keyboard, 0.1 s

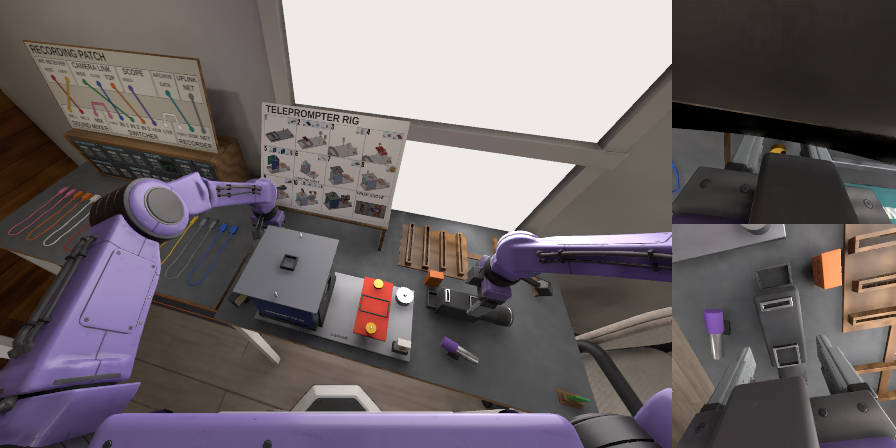R 356 616 250, -1 100 0, 25 1 97, 76. L -211 687 489, 0 100 0, 97 0 -26, 44. Base. Head 0 52. Camera 1530, 0 78 62, 100 0 0

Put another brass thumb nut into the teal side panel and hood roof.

L> f5 e1
